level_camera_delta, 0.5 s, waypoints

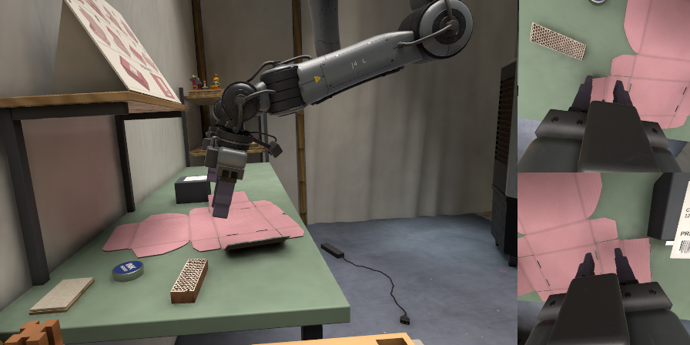R -152 166 922, -23 96 -14, -22 9 97, 40. L -86 165 586, -27 96 4, -17 -9 98, 41. Base. Camera 268, -1 17 99, 100 6 0

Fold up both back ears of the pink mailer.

R463550482500496500500 L461547549500496501499 B500500500
